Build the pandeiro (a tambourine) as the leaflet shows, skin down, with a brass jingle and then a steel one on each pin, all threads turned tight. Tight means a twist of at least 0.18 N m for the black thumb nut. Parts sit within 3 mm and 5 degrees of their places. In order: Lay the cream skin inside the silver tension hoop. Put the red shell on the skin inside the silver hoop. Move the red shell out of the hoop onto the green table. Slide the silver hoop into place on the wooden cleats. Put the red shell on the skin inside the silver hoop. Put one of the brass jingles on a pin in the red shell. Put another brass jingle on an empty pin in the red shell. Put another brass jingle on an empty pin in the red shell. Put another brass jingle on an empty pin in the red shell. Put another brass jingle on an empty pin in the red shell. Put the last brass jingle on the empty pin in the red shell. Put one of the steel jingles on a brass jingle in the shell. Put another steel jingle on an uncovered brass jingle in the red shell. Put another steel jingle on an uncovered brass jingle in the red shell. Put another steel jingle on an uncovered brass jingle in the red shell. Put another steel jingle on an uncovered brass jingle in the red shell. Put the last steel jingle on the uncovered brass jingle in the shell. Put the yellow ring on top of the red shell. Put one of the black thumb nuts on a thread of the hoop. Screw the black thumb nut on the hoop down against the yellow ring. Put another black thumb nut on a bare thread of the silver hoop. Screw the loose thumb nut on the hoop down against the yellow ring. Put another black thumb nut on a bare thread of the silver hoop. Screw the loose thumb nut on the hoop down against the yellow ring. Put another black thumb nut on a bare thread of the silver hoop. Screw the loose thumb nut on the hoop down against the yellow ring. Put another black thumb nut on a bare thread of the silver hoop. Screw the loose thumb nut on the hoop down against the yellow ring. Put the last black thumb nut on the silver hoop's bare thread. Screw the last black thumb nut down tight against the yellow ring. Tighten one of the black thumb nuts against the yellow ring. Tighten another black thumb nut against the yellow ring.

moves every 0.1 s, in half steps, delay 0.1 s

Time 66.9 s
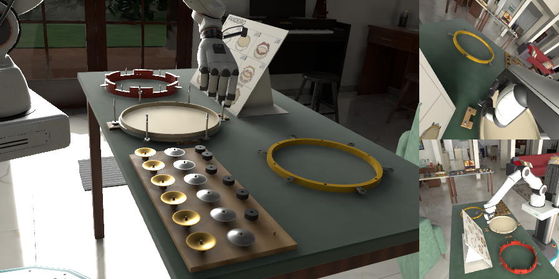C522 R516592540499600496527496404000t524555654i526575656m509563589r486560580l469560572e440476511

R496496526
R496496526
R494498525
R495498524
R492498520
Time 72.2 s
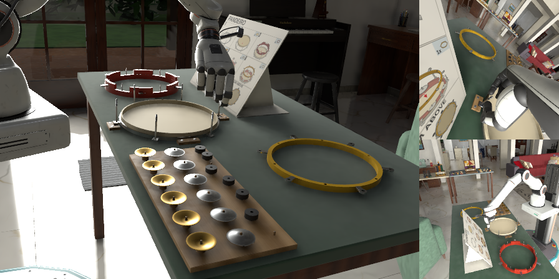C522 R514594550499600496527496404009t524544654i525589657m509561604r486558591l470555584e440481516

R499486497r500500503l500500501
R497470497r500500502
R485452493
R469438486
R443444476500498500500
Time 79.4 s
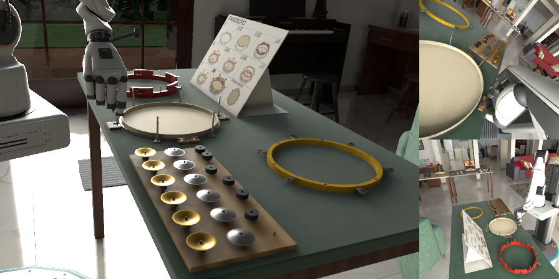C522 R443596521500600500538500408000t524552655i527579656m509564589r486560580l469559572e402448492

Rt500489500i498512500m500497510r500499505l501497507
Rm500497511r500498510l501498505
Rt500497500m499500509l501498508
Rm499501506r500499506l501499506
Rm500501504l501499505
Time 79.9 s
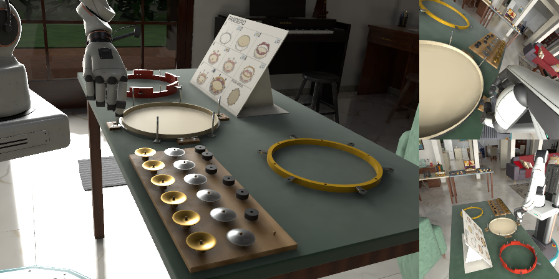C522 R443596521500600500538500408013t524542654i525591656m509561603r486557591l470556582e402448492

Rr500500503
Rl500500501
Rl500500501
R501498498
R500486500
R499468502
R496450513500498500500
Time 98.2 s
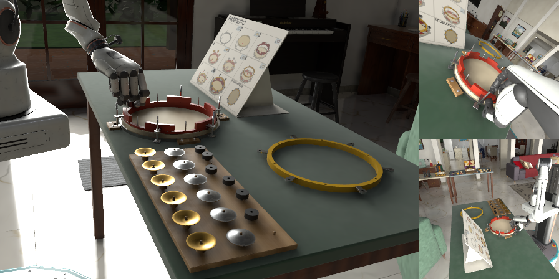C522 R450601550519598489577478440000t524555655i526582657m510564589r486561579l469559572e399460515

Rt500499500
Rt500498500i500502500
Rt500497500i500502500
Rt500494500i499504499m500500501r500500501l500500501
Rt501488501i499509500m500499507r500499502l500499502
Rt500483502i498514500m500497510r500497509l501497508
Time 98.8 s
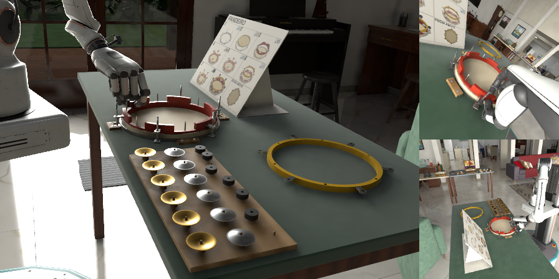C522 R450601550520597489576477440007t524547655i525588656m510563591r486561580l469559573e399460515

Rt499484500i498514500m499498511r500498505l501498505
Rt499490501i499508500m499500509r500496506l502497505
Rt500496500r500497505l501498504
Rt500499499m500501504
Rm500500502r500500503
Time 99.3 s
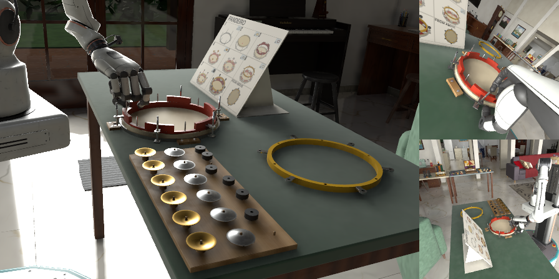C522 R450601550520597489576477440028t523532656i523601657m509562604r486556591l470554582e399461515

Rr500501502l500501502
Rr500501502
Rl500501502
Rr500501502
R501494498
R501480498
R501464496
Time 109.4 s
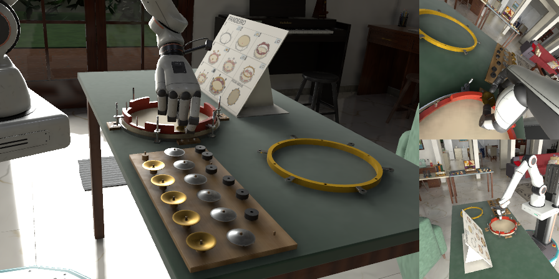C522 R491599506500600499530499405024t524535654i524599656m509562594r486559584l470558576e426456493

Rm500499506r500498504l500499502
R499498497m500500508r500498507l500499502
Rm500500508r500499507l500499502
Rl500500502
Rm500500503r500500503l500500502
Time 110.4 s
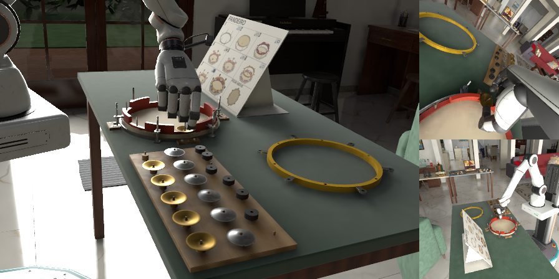C522 R491593506500600499529499404028t524532654i524601656m509562605r486557594l470556582e423453490

R488430452500516500500
R478444416500528500500l501499501
R473468393500538500500
R472486382500546500500
R470498380499548502500
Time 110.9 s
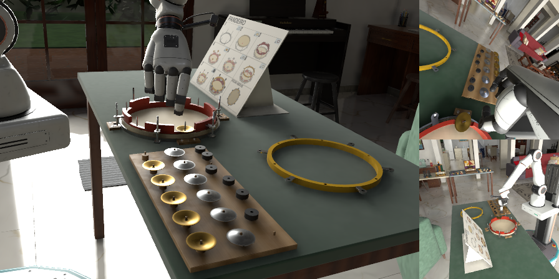C522 R485580483500600501501501400028t524532654i524601656m509562605r486557594l470555584e414446476

R469502377497548501500
R470510386496544501500
R473524397496536501500
R479538420498524499500
R484552449498514499500
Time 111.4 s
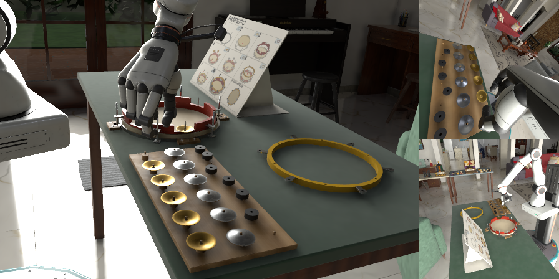C522 R478585455500600502467502406028t524532654i524601656m509562605r486557594l470555584e415446469

R492554472496506501500
R495544488
R497526495
R498510499
R500502500
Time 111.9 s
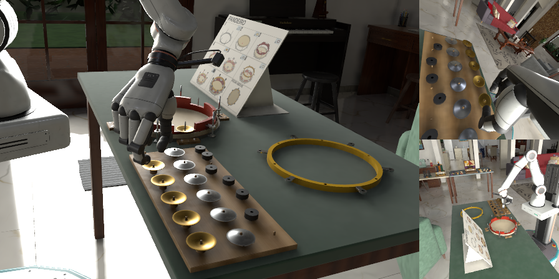C522 R477595451500600500464500407028t524532654i524601656m509562605r486557594l470555584e423449470

hold
hold
R498506499
R498512499
R500518500
R501518498
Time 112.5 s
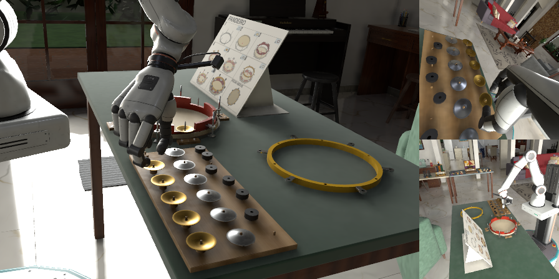C522 R477597451500600500464500407028t524532654i524601656m509562605r486557594l470555584e425450470

R501514498
R500508500
hold
R498500499
R498500499
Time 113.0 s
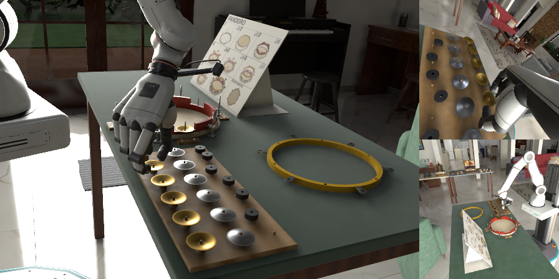C522 R477600451500600500464500407028t524532654i524601656m509562605r486557594l470555584e427450471

hold
Rt500505501i500497500
Rt500507501i500495500
Rt500507500i500495500
Rt500500499i500499500
Rt500502499i500497499m500500498r500500498l500501499
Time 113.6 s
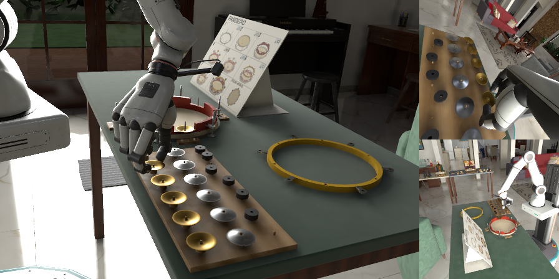C522 R477599451500600500464500407022t524537655i524598657m509562605r486557594l470555584e427450471

Rm500500495r500500496l500500496
Rt500503500r500500496
Ri500497499m500500495r500500496l501501496
Rt500503499m500500496r500500496l501501497
Rm500500496r500501496l501501497
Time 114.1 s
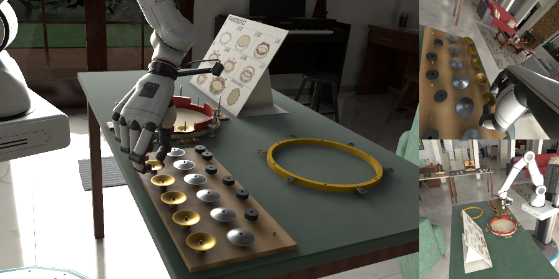C522 R477600451500600500464500407022t524537655i524597656m509562598r486557588l470556579e427450471

Rm500500496l500501497
Rr499501498
R500498500r499502498
R500492500
R500478500
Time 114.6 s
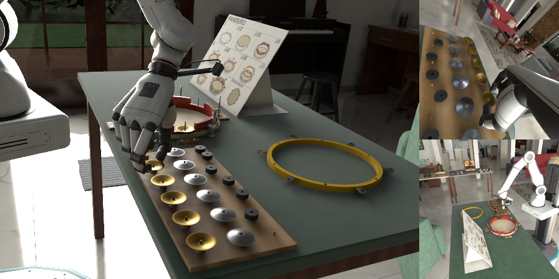C522 R477599451500600500464500407022t524537655i524597656m509562594r486559584l470558576e426450471

R499462502
R501442509500496500500
R508428521500490500500
R521434553500472500500
R534452580499456502500
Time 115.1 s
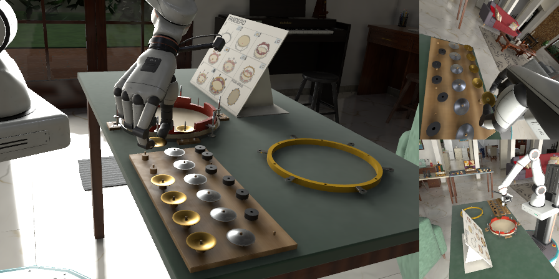C522 R480584457500600500474500403022t524537654i524597656m509562594r486559584l470558576e414446469

R537474591499448502500
R537492589500446500500
R534500586503444499500
R533500582503444499500
R531500577503444499500
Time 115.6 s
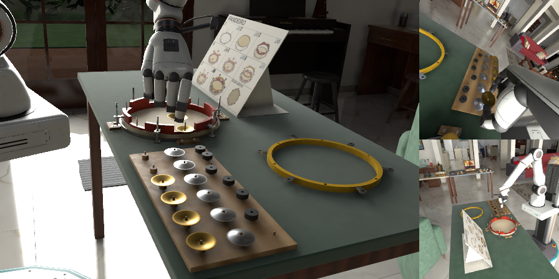C522 R490580480499600499524499403022t524537654i524597656m509562594r486559584l470558576e411446474

R531500577503444499500
R531500575503444499500
R531500575503444499500
R533500577503444499500
R532498579503444499500
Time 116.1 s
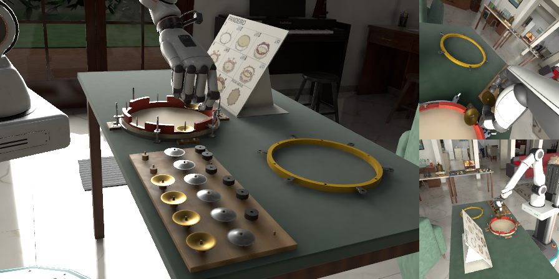C522 R499581501500600499570499429022t524537654i524597656m509562594r486559584l470558576e411446477

R533500583503444499500
R535500588503446499500
R537506591503450499500
R534514586503458499500
R527528567503470499500
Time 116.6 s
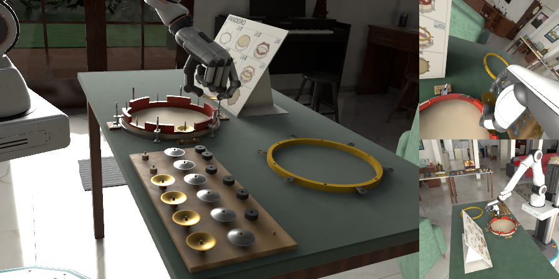C522 R508582525499600498595500469021t524537654i524597656m509562594r486559584l470558576e416448483

R521538548504482499500
R509540524
R503532509503498499500
R499518502
hold
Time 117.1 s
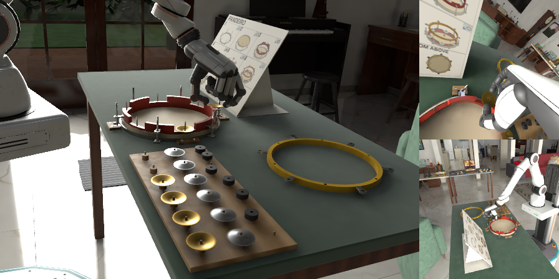C522 R511591532499600499597501476021t524537654i524597656m509562594r486559584l470558576e422453489

hold
hold
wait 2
R500502500
R500506500
R500508500
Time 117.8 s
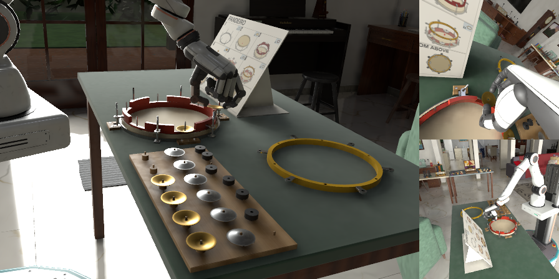C522 R511592532499600500597500476021t524537654i524597656m509562594r486559584l470558576e423453489

R498508499
R498508499
R499510497
R499510497
R499510497
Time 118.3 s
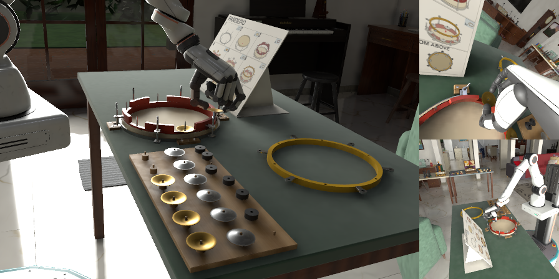C522 R511595532499600500597500476021t524537654i524597656m509562594r486559584l470558576e424454490

R498508499
R498508499
R500508500
R501510498
R499510497
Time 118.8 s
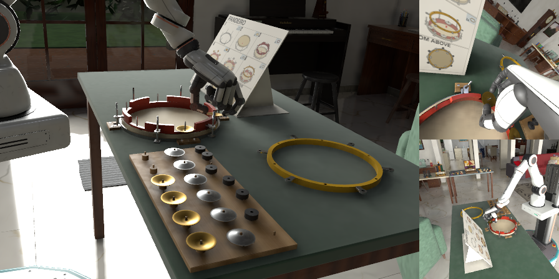C522 R511598532499600500597500476021t524537654i524597656m509562594r486559584l470558576e426455492

R499508497
hold
hold
hold
Rt501502500i500498500
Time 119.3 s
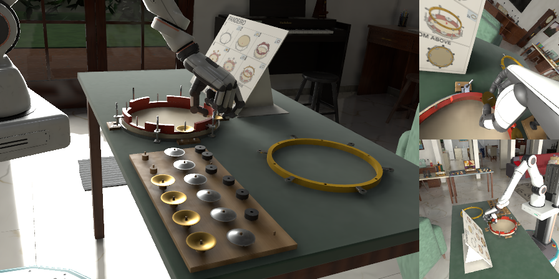C522 R511599532499600500597500476021t524537654i524597656m509562594r486559584l470558576e426456492

Rt500501500i500499500
Rt500499500i500501500
Ri500502500
Rt500497500i500503500
Rt499497500i499503500
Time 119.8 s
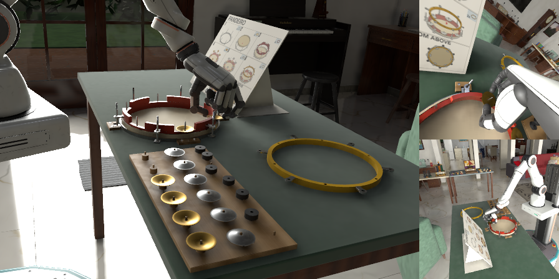C522 R511599532499600500597500476023t524536655i524598656m509562594r486559584l470558576e426456492

Rt499497500m500500503r500499503l500499502
Ri500501500m500500507
Rm500500508l500499502
Rt500499500m500500507r500500503l500500502
Rl501500502
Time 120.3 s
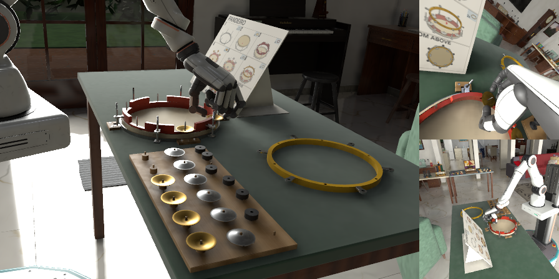C522 R511599532499600500597500476027t523532655i523601656m509562602r486558587l469556578e426456492

Rm500500502r500500503l501500502
R498492499m500500501r500500503l501500502
R499478497m500500501r500500503l500500502
R497458495r500500503l500500502
R495438484500506500500l500500502
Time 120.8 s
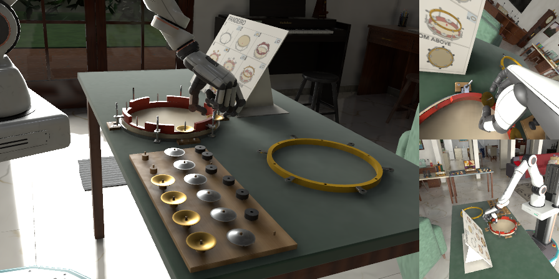C522 R511596532500600500597500476028t523532655i524601656m509562605r486558592l469556582e424454490

R491424468500514500500r500499502
R481436433500528500500l501499502
R473456399499542502500
R468480381499554502500
R465494378499562502500
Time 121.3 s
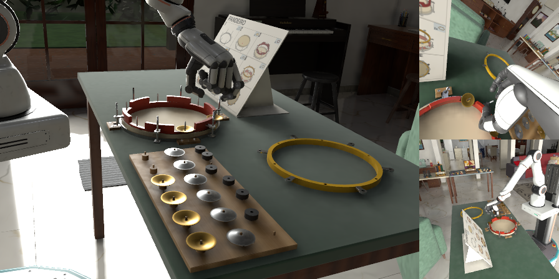C522 R507581515500600501588500452028t523532655i524601656m509562605r486557594l470555585e413447478

R465500376497566501500
R466502374497572501500
R465502376497574501500
R464502374497576501500
R466500374497574503500
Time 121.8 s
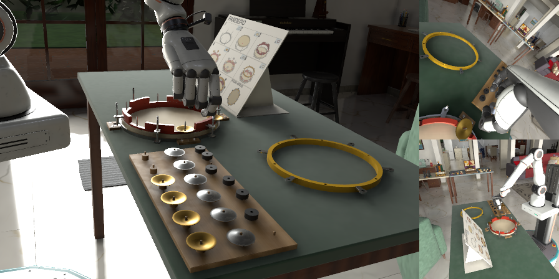C522 R497580482501600502541501409028t523532655i524601656m509562605r486557594l470555585e411445473

R466500374495572503500
R465500376496566501500
R465502378496560501500
R467514389497550503500
R472530401497540503500
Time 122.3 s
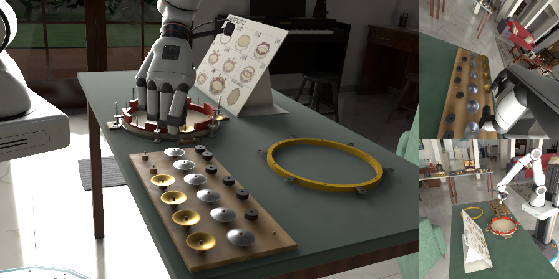C522 R488581449501600501481501402028t523532655i524601656m509562605r486557594l470555585e415446466

R482546431496524501500
R489554461496512501500
R493550481
R497538491
R499520497
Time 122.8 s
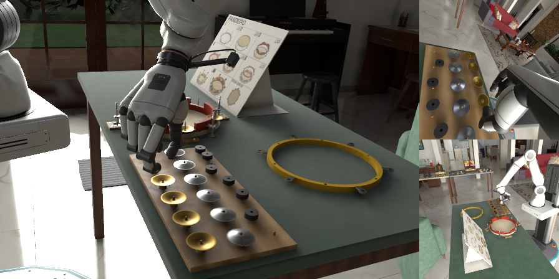C522 R484593435499600500465500406028t523532655i524601656m509562605r486557594l470555585e425449464

hold
hold
R498498499
R498500499
R498506499
R498512499
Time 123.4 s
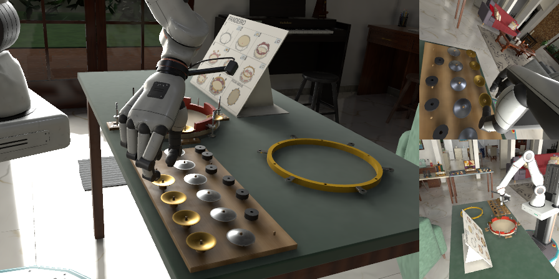C522 R484595435500600500466500406028t523532655i524601656m509562605r486557594l470555585e427450464

R500516500
R500518500
R498514499
R498508499
hold
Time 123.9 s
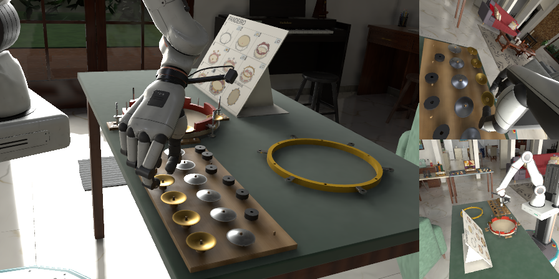C522 R484599435499600500465499406028t523532655i524601656m509562605r486557594l470555585e430452465

R500500500
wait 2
Rt501505500i500497500
Rt501507500i500495500
Rt501507500
Rt500499500i500499500
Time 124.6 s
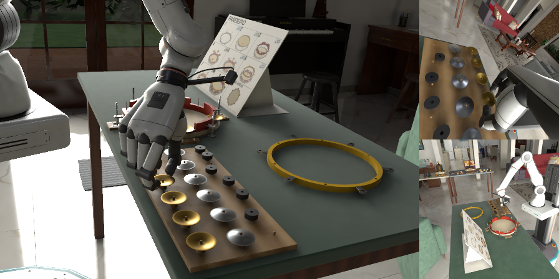C522 R484600435499600500466500406022t524536655i524598657m509562605r486557594l470555585e430452465

Rt500501499i501498499m500500499r500500498l500500499
Ri501497499m500499495r500500496l501500496
Rt500503499r500500496
Ri500497499m500500495r500500496l501501496
Rm500500495r500500496l500501496
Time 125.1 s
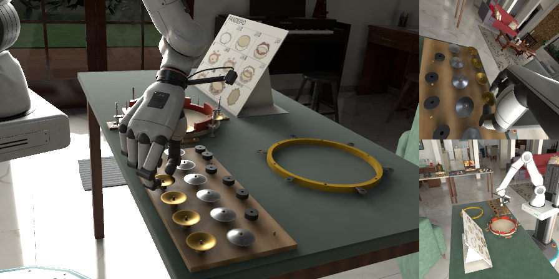C522 R484600435499600500466499406021t524536654i524597656m509561601r486557590l470555581e430452465

Rr500500496
Rm500501496r500501497l500501497
hold
R498496499r499502498
R498490499
